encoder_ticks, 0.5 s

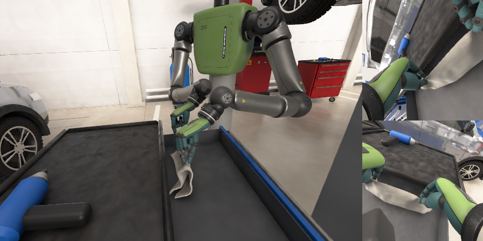R joints 18 1 -62 104 -29 -100 102, 439 60 841, 29 24 -93, 75 -66 7, 0, tips 15 45 125, 16 61 126, 7 45 63, -10 43 56, -22 42 51. L joints 15 30 -27 107 23 -59 -14, 552 186 841, 32 21 -93, -73 67 -10, 0, tips 15 -40 125, 16 -55 126, 6 -45 63, -10 -43 56, -22 -42 51. Camera 877 465 1163, -68 -62 -40, -66 75 -4
2251,2065,1342,3235,1721,908,3210,0,15,45,125,16,61,126,7,45,63,-10,43,56,-22,42,51,2220,2394,1736,3270,2305,1375,1891,0,15,-40,125,16,-55,126,6,-45,63,-10,-43,56,-22,-42,51

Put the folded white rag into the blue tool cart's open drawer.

2202,2030,1246,3124,1674,953,3337,0,20,84,103,23,23,105,7,45,63,-10,43,56,-22,41,51,2073,2460,1765,3270,2294,1517,1889,0,21,-81,102,25,-14,102,6,-44,63,-10,-44,55,-21,-41,51
